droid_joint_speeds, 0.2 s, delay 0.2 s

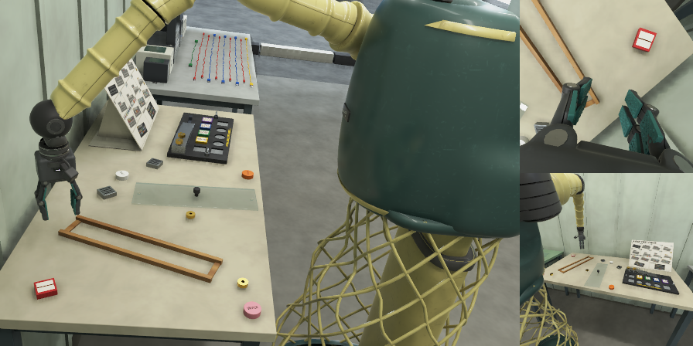R joints 111 -13 17 68 -16 -44 93, 866 71 141, -1 0 -100, 89 45 -1, 58. Torso joints 844. Base. Camera 513 1062 835, -10 -87 -48, -99 5 13

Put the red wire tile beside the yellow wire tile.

[-0.37, -0.07, 0.39, -0.49, -0.61, -0.26, 0.47, 0.48, 0.004, 0.000, 0.000, 0.00]
